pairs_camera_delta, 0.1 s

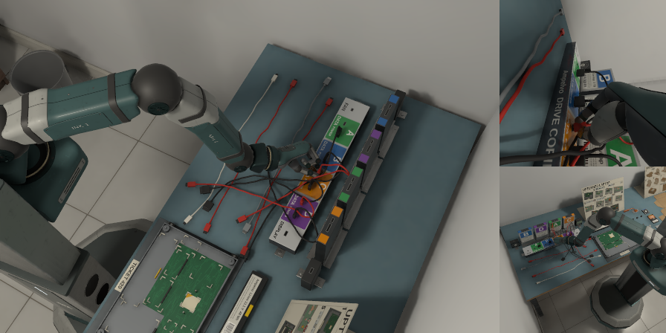R 175 13 1527, 63 61 49, 69 -72 1, 0, tips 3 41 122, 17 58 127, 7 45 63. Base. Camera 1431, -7 -44 -89

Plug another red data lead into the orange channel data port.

position x=-1 y=+5 z=+2 rotation rx=-0.2 ry=-0.6 rz=+0.3 grip=+1 thumb thumb_x=+14 thumb_y=+23 thumb_z=-8 index index_x=+5 index_y=-33 index_z=-14 middle middle_x=+0 middle_y=+0 middle_z=+0 | base forward=+0 left=+0 turn_left=+0.0
